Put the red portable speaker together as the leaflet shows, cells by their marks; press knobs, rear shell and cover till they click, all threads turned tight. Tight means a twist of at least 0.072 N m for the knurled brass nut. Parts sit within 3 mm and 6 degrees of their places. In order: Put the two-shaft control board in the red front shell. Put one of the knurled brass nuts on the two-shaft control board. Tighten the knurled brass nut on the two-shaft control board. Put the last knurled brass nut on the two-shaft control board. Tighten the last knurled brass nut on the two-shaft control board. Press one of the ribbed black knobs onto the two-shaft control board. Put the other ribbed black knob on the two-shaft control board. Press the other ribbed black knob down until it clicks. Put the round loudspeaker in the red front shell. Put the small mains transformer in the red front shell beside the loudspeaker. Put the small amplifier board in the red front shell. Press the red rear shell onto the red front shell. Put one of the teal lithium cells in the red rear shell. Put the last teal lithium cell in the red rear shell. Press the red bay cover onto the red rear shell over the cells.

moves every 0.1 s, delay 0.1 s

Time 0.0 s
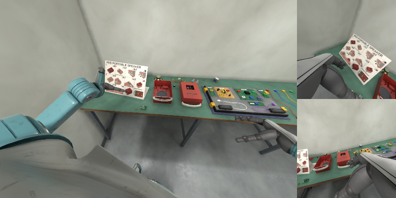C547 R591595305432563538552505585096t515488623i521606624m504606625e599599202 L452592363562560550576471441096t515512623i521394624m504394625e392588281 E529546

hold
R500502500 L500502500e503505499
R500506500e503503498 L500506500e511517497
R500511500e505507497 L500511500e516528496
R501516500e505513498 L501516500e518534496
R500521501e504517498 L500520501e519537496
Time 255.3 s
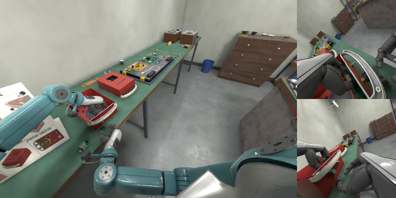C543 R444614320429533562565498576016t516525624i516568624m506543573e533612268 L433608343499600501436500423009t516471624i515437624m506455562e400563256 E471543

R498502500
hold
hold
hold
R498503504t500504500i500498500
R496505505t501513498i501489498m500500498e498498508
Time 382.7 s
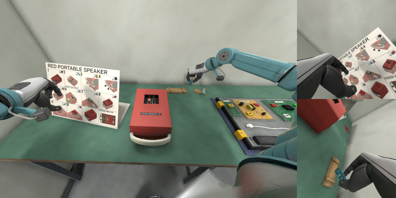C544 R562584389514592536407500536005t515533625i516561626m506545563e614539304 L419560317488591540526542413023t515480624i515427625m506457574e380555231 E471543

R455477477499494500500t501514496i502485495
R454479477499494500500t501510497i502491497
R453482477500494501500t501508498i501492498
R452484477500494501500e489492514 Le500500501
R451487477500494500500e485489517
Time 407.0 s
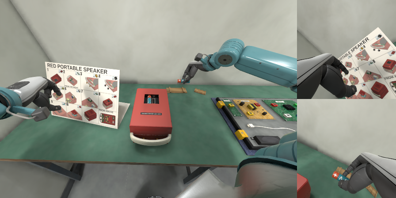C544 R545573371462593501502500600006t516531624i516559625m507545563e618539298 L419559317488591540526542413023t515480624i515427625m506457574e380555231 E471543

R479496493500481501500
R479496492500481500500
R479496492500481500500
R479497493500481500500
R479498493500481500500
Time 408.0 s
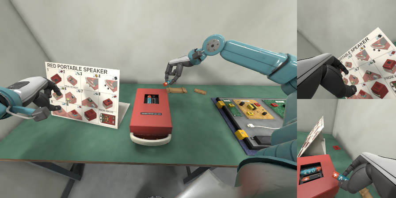C544 R523569362471593476436499577006t516531624i516559625m507545563e609537311 L419559317488591540526542413023t515480624i515427625m506457574e380555231 E471543

R479500491500481501500e485495515
R480500489500481500500
R481500488500481500500
R483500486500481500500
R484500485500481500500
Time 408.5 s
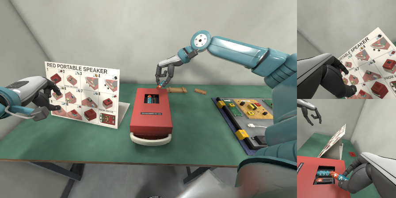C544 R513569356480592467413499550006t516531624i516559625m507545563e601535318 L420559317488591540526542413023t515480624i515427625m506457574e380554231 E471543

R485500485500481500500
R487500485499481500500
R490501486499482500500
R491504487500484500500
R494508490500489500500
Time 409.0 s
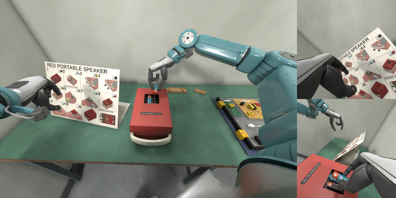C544 R506569347494592462401499514006t516531624i516559625m507545563e590535325 L420559317488591540526542413023t515480624i515427625m506457574e380554232 E471543

R497513494500494500500
R499514498500497500500
R499513499
R499509500
R500505500
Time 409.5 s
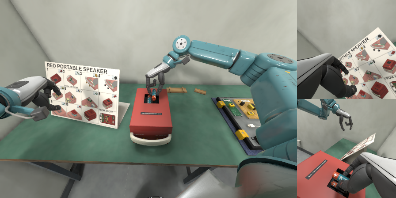C544 R504575345497592462400499505006t516531624i516559625m507545563e589538326 L419559317488591540526542413023t515480624i515427625m506457574e380554231 E471543

hold
Rt500507498
hold
hold
R500502501500499500500
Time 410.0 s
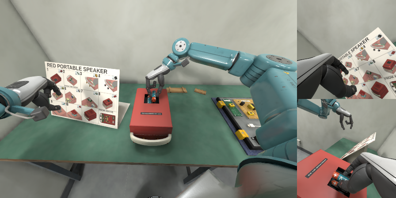C544 R504576345497592462400499505006t516531624i516559625m507545563e589538326 L419559317488591540526542413023t515480624i515427625m506457574e380554231 E471543

R500503501499498500500
R500504501498498500500
R500504501499498499500
R500504500
R500504500
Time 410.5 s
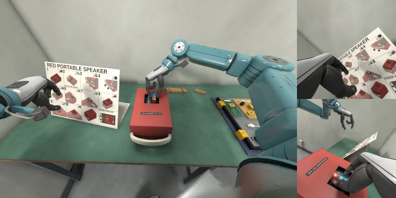C544 R504578345499592460400500502006t515531624i516559625m507545563e588539327 L419559317488591540526542413023t515480624i515427625m506457574e380554231 E471543

R500504500
R500504500
hold
hold
R500499500t500509498i501492498
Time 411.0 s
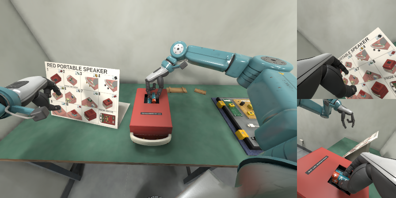C544 R504580345499592460400500502006t515531624i516559625m507545563e588539327 L419559317488591540526542413023t515480624i515427625m506457574e380554232 E471543

R500497500t500507498i501494498
R500495500
R500493500
R500493500t501505499
R500496500i500498500
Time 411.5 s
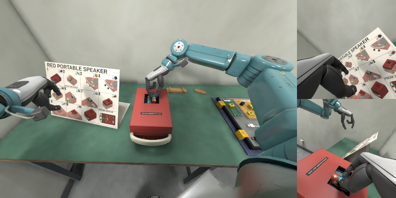C544 R504577345499592460400500502000t516537622i517554624m507545563e588539327 L419559317488591540526542413023t515480624i515427625m506457574e380554232 E471543

R500498500i500498499m500500501
Rt500501500i500496499
Rt499499502i500500502m499499511
Ri499502502
Rt500501502i500500502
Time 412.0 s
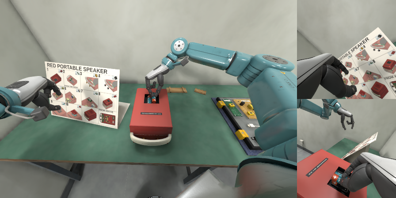C544 R504577345499592460400500502000t516537624i516553625m506544569e588538327 L419559317488591540526542413023t515480624i515427625m506457574e380554231 E471543

Rt500501500i500500499
R500500499i500502500
R500500498
R500501499
R500502500
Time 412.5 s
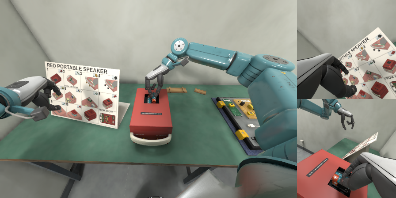C544 R504577345499592460400500502000t515537624i516556626m506544574e588539327 L419559317488591540526542413023t515480624i515427625m506457574e380554232 E471543

R500504500
R499504500
R500504500
R500504500
Rt499501501
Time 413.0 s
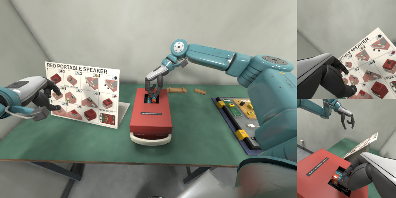C544 R504578345499592460400500502000t516537624i516556626m506544574e588539327 L419559317488591540526542413023t515480624i515427625m506457574e380554232 E471543

hold
hold
Rt498501500
hold
hold
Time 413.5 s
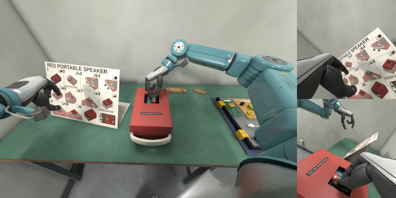C544 R504578345499592460400500502000t516538625i516556626m506544574e588539327 L419559317488591540526542413023t515480624i515427625m506457574e380554232 E471543

R500504499t498501499
R500506500
R500507500t498501499i499500499
R500508500
R501508500
R501508500i499501500
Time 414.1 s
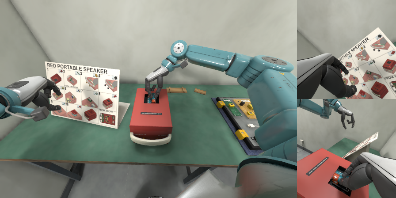C544 R504579345499592460400500502000t516537624i516556625m506544575e588539327 L419559317488591540526542413023t515480624i515427625m506457574e380554232 E471543

Rt500506498i501495499m500499499
Rm500500497
hold
Rm500500497
Rm500500497
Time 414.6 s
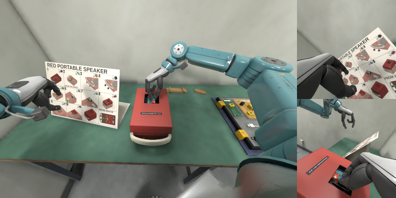C544 R504580345499592460400500502000t516538624i517555625m506544571e588540327 L419559317488591540526542413023t515480624i515427625m506457574e380554232 E471543

R501503500
R501501501
R501499502m500500499
R502498504
R502498507i501495498
R502499510t499503499
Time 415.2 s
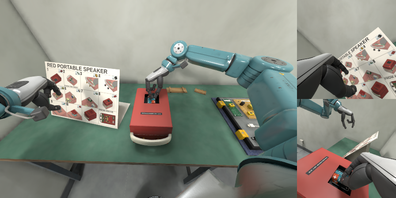C544 R504579345499592460400500502000t516541623i517555625m506544569e588540327 L420559317488591540526542413023t515480624i515427625m506457574e380554232 E471543

R502501508t499496502i499501501m500499505
R502503505m500499504
R501504503m500499504
Ri499500500m500500502
hold
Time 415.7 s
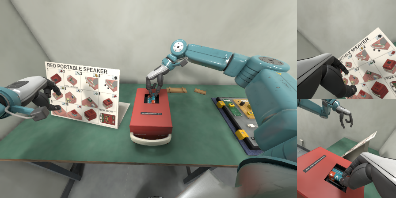C544 R505579348499592460400500502000t515538625i516556626m506543573e586540328 L419559317488591541526542413023t515480624i515427625m506457574e380554232 E471543

R500500501500500500500
hold
Ri500500499
R500501500
Ri500499499
hold
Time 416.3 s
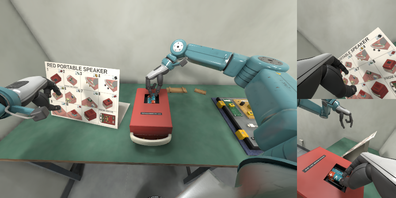C544 R505579348499592460400500502000t515538625i516557625m506543574e586540328 L419559317488591540526542413023t515480624i515427625m506457574e380554232 E471543

R501503500
R502506500t500500499
R502507500
R502509500
R502509500
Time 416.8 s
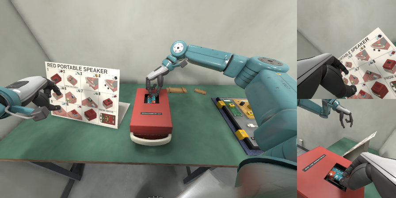C544 R505580349498592460400499502000t515537624i516556625m506543575e587540328 L419559317488591540526542413023t515480624i515427625m506457574e380554232 E471543

R502508500500500499500i500499500
Rt500501500
hold
hold
R501502499
R501499499
